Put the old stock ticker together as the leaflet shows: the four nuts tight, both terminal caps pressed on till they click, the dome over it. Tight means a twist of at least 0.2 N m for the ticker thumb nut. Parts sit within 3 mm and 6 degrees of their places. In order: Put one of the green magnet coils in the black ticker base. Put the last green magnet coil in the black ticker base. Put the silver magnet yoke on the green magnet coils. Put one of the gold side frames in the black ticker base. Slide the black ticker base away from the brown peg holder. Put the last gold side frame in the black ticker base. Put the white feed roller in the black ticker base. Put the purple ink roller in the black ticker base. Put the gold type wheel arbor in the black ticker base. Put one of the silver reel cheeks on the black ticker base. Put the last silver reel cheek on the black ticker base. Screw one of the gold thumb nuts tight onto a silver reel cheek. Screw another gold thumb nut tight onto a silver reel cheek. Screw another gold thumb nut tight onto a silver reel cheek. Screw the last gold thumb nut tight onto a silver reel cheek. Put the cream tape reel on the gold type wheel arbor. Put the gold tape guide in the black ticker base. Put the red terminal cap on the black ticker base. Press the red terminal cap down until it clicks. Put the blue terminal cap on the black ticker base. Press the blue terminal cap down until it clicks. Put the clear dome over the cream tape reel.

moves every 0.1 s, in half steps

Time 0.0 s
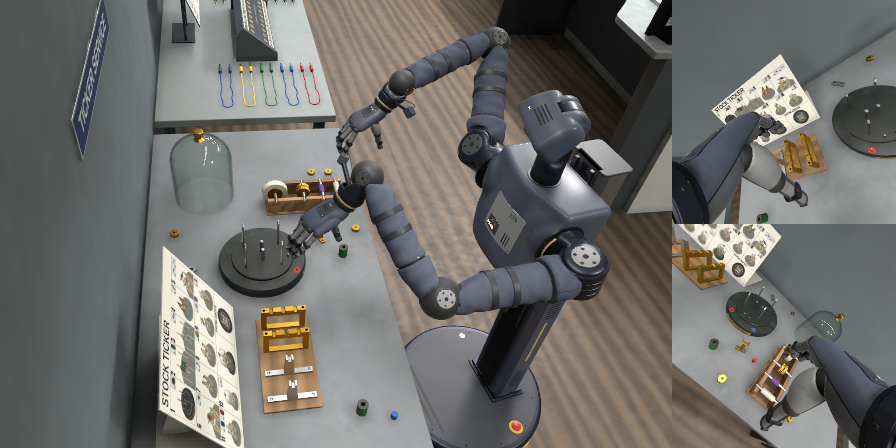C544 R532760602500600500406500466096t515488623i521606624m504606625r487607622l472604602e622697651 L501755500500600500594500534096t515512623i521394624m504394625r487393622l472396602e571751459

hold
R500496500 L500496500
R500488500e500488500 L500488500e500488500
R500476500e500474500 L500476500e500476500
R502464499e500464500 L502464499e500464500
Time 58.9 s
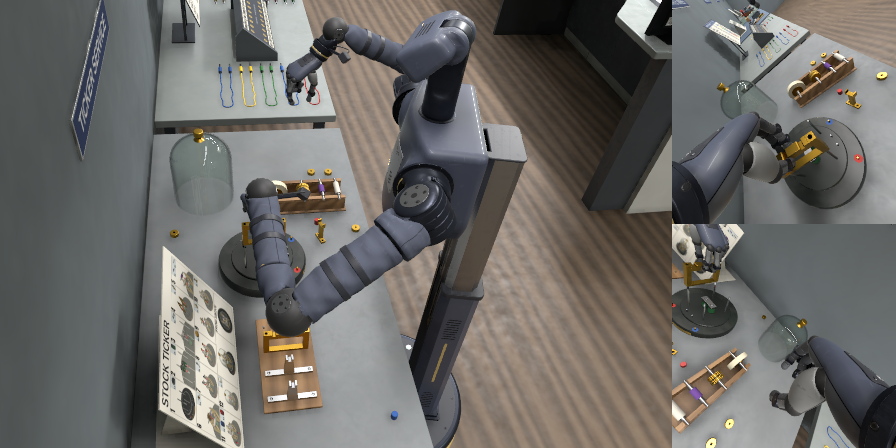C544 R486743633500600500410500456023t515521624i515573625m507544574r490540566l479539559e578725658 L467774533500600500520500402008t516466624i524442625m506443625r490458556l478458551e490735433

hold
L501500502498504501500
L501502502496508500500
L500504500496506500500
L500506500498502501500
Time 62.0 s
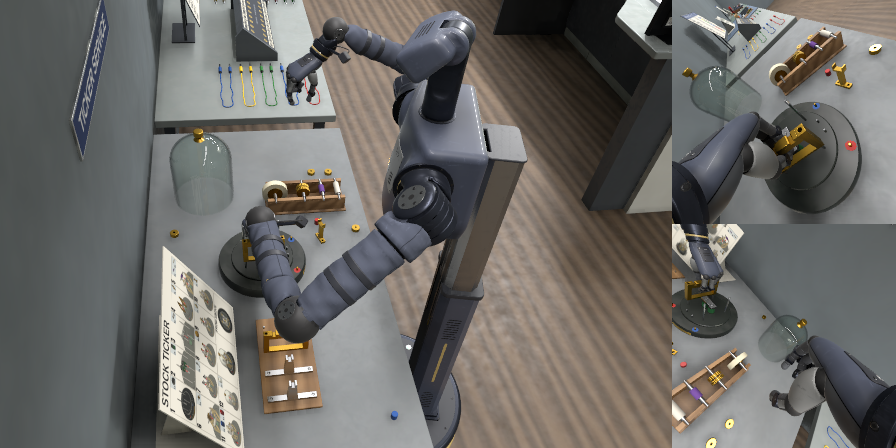C544 R486743633500600500410500456023t515521624i515573625m507544574r490540566l479539559e578725658 L468797533500600497516497401000t516456622i523448624m505453622r490457555l478458551e494743435

L501462497t500498499i500501499m500501499
L507456475t500501500i500499500m500499500
L518462448t500502500i500498500m500497500
L527480418500498500500t500504500i499501499m500498499
L537492393t500506500i498507497m500502496r500500501l500500501
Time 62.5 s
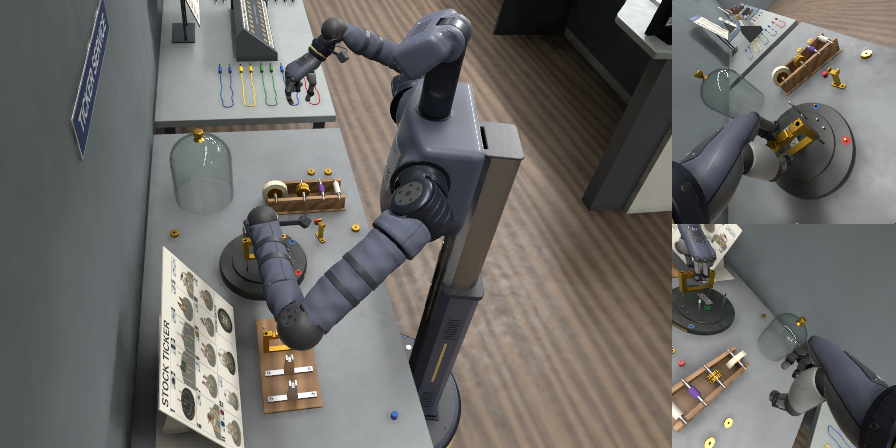C544 R485744635500600499410500456023t515521624i515573625m507544574r490540566l479539559e578725658 L470790524500600497516497401015t516459622i525426628m505434628r490457556l478458551e497739426

R507490486 L542496373502500499500t499513502i499504498m500497497r500502504l501502503
R508490482 L544502364504500499500t499513502i499510497m501501496r500503505l501503504
R506492483 L543506366i499516496m501505496r500502506l501503504
L541508371502500499500t500505501i498523496m502510496l500500505
L541514365i498530496m502519495
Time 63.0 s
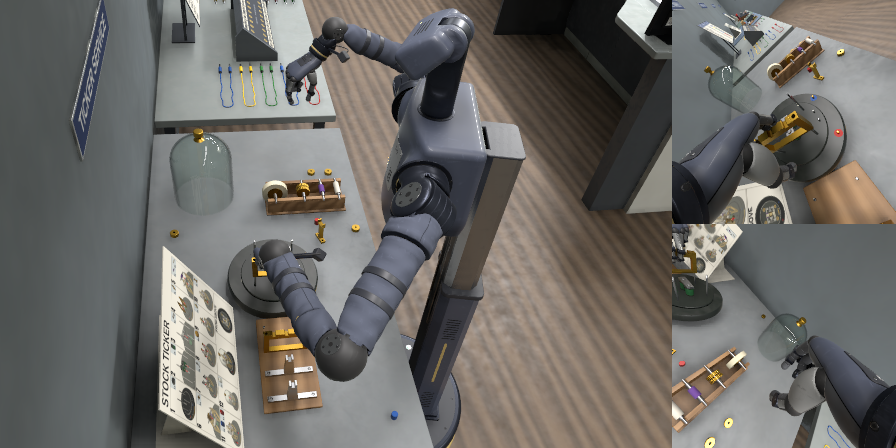C544 R485743635500600499410499456023t515521624i515573625m507544574r490540566l479539559e578725659 L479788499499600501516501401048t515474624i526408624m507413626r490460563l478461558e515729404

L540528353497498497500i497537496m501525495r500500502
L534540344t500501500i495540495m499528495r500500502l501500501
L528544355499498496500i495539494m498526495r500500502
R499490470 L523556390i495540494m498524496r499499505
R501492480 L518560432497504497500i495538493m498521496r499498507
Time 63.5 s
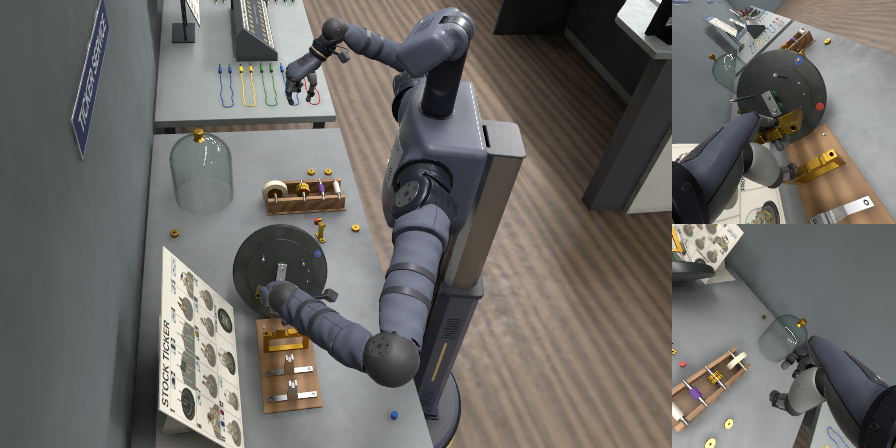C544 R485743633500600500411500455023t515521624i515573625m507544574r490540566l479539559e577724659 L484793472499600502521502402027t515475625i525428624m507436622r492464558l479461559e534714391

L519544471r498496509
R504502511 Li496525494m499509498r498494510
Li497521495m499506500r497493512
R503504514 Li498520495m499504500r497492513
R501498497 Li498520495m500502500r497491514
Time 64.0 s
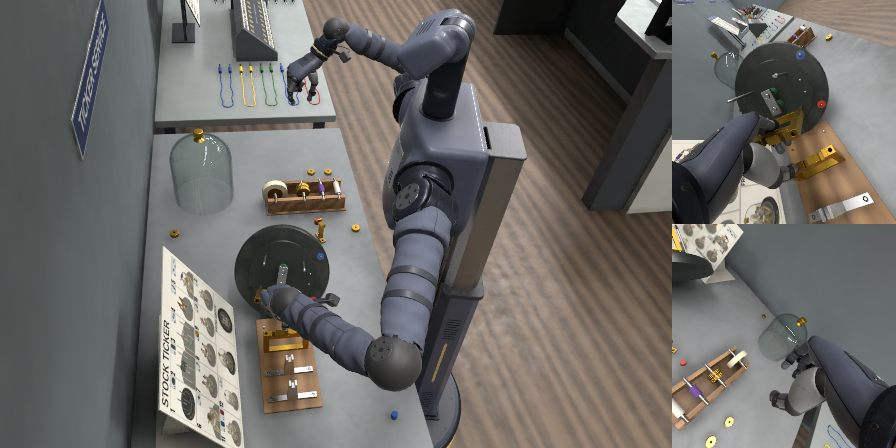C544 R486743635500600499410499456023t515521624i515573625m507544574r490540566l479539559e578725658 L484794473496600502522502403024t515475625i524433625m506439624r491465557l479461559e535714391

Lm500502500r497490514
R497494486 Li497521495m500501500r497490515
R496498495 Lm500501500r498489516
Li497522495m499501500r498489516
Lm499500500
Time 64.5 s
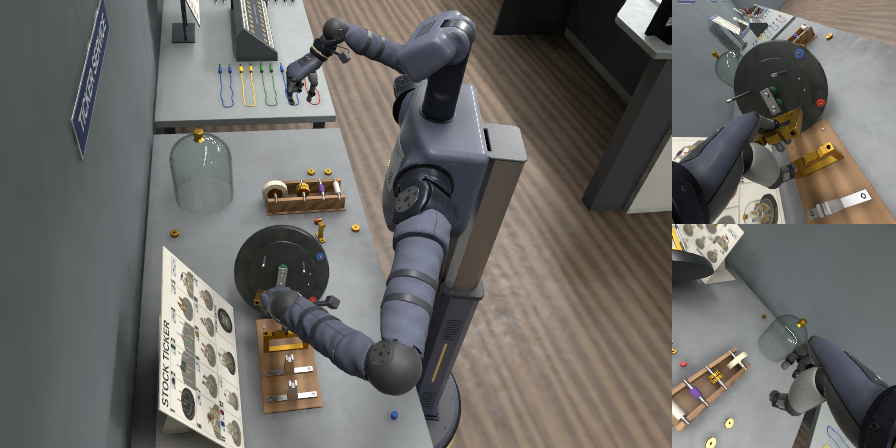C544 R486743634500600500410500456023t515521624i515573625m507544574r490540566l479539559e578725658 L484794471496600502523503403027t515475625i524430625m506435625r491464558l479461559e535714391

L518526497
L516526498m500501500
L513524501i496525495m500501500
R499498496 L512520508m500501500
L510516513m500501499
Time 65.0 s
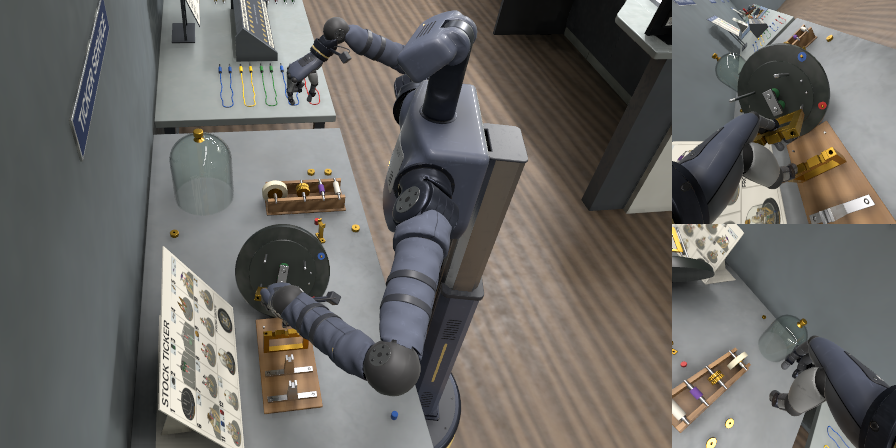C544 R486743633499600500410499456023t515521624i515573625m507544574r490540566l479539559e578725658 L485793474496600502522503403031t515475625i524426626m506432626r491464559l479461559e534714391

L507512517i497527494
L505512517i497529493m500501499
L505514517
L503514514i495530492m499504499
L503514512m499506499e471518514
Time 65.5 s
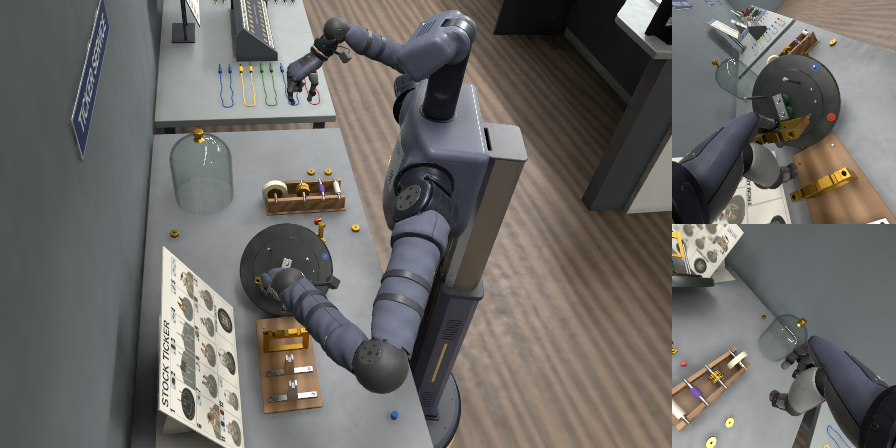C544 R486743634499600500410499456023t515521624i515573625m507544574r490540566l479539559e578725658 L484789482495600501521502402034t515475625i526426626m507427626r491462563l479461559e530718393

L502516510i494530491m499508499r498491511e473516513
L499514509i494530491m498510498e474518515
L499516503i495530491m498512497
L499516498m498514497r497491510
L499516492m498516496
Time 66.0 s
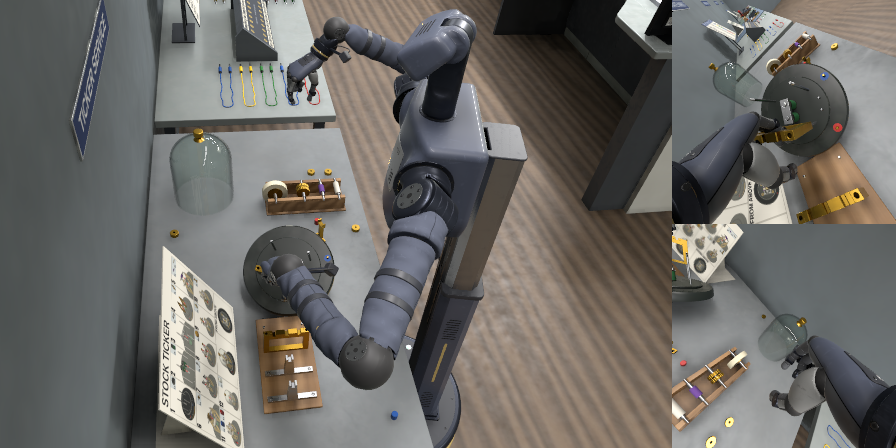C544 R486743635500600499410499456023t515521624i515573625m507544574r490540566l479539559e578725658 L483788490495600500519501402035t515475625i526427625m508423627r490460565l479461559e524721396

L499516487i495530491m498517495
L499516481m497519495
Lm497521494
Lm497522494
Lm496523493
L497516475m496525493
L496516478m497526492
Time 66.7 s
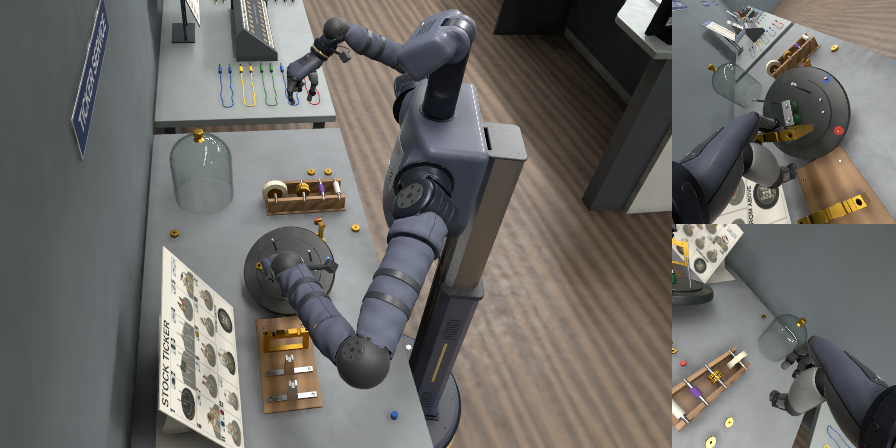C544 R486743635499600499410499456023t515521624i515573625m507544574r490540566l479539559e578725658 L483788491496600500519501402034t515475625i526428625m508424626r490460565l479461559e523723397

L497518482i494530491m497527491r498491510
L497518488m497528491
L497518493m497529490
L497518497i494529491m497530490
L494518496m497532489r498492509
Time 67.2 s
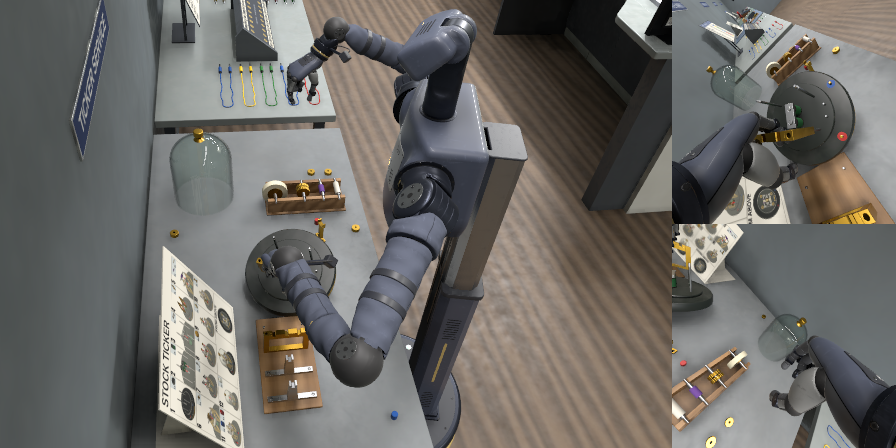C544 R486743635499600499410499456023t515521624i515573625m507544574r490540566l479539559e578725658 L483788496496600500519501402033t515475625i525429625m508424626r490460566l479461559e520726400

L492520497m497533488
L491520495
L493520492
L492520490
L489520489
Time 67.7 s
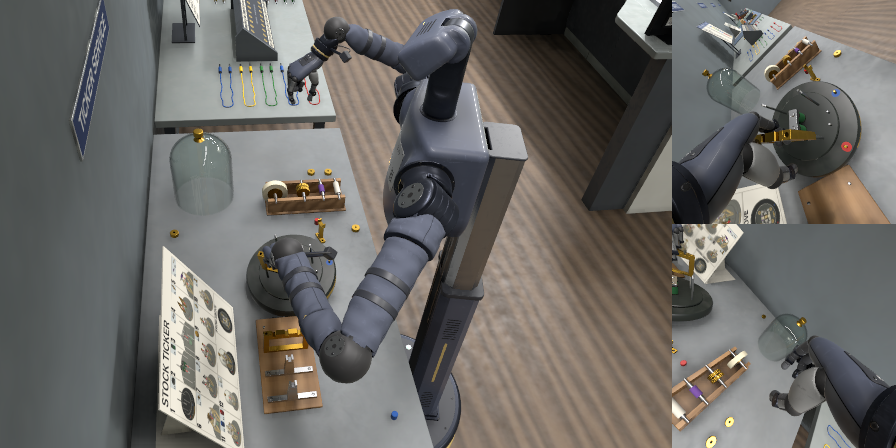C544 R487743635499600499410499456023t515521624i515573625m507544574r490540566l479539559e578725658 L483789503497600500517501402033t515475625i523429625m507425626r491459567l479461559e515730404

L487520490r497493507
L484520487
L483520485
L480520482m498532487
L478520483i497527492r498494507
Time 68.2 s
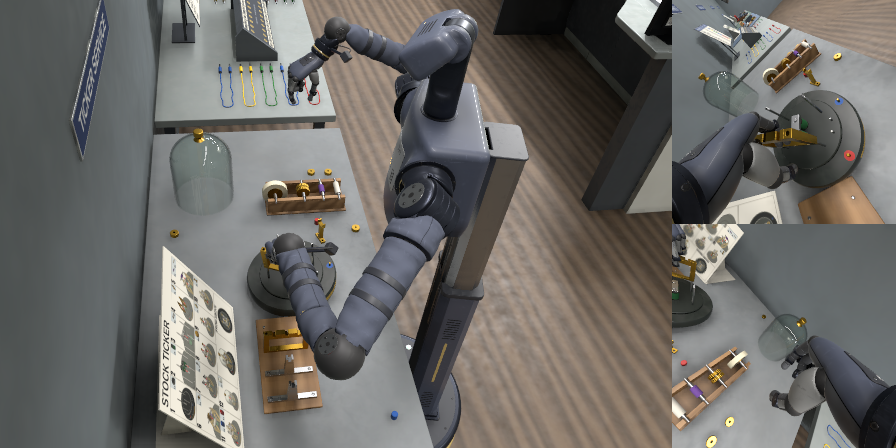C544 R487743635499600499410499456023t515521624i515573625m507544574r490540566l479539559e578725658 L484790507497600500516501401032t515475625i523430625m506426626r490459567l479461559e513734407

L476520484
L474522484
L472522483m501532487
L468520485
L466518486i496524493m500531487
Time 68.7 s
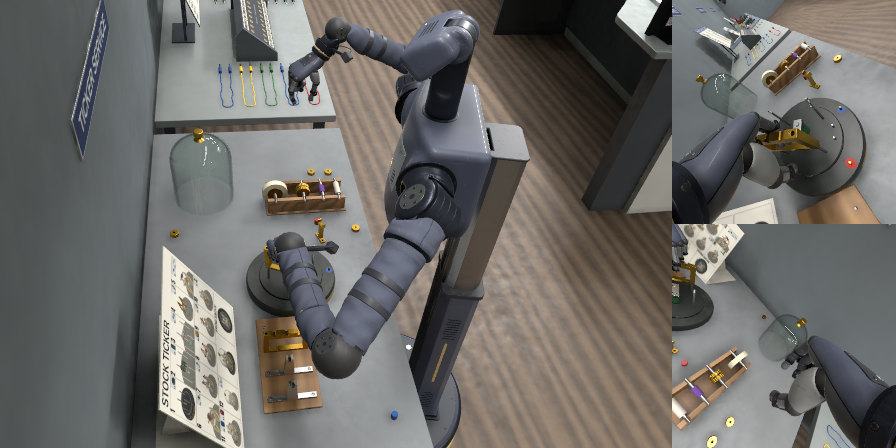C544 R487743634499600500410499456023t515521624i515573625m507544574r490540566l479539559e578725658 L485792511497600502516502401029t515475625i524432625m511431624r489460566l478461559e511737410

L473518485
L473520487i495523493
L472520490
Li497522493r499492508
Lm496525489
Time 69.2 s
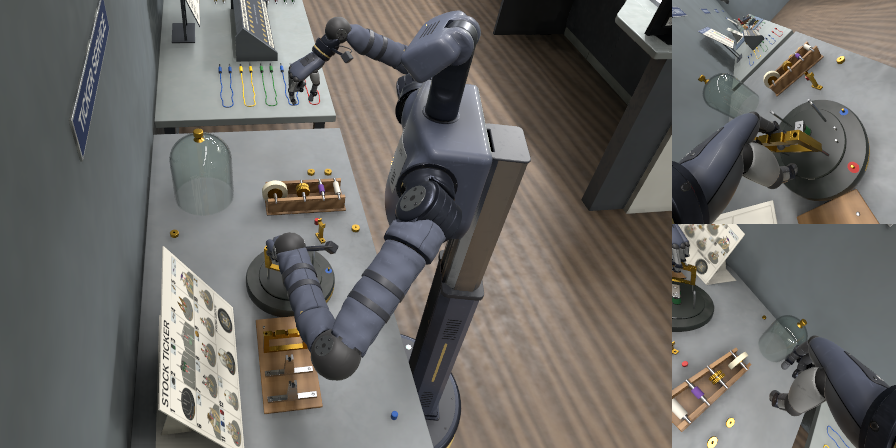C544 R487742633499600500410499456023t515521624i515573625m507544574r490540566l479539559e578725658 L485792512497600503517504402027t515475625i522433625m509432624r489461565l479461559e511737411

hold
Li498520493
Li498518494
L477514490491502493500i498517494
L483508494491506493500i498516495r498491510
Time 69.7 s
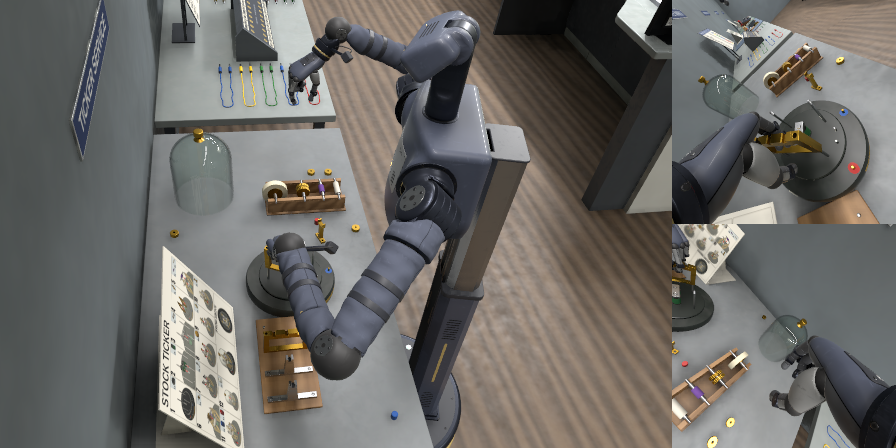C544 R487742633499600500410499456023t515521624i515573625m507544574r490540566l479539559e578725658 L485792512497600503515504401027t515475625i522435624m505431625r490461564l479461559e511737411

L488502498491508495500i498515495m500526490
L494498502493510494500i498515495
L493494505494518496500i498514496
L490492497494524496500i499508497m504521490r499496504
L490488491497524497500i500502500m504514492
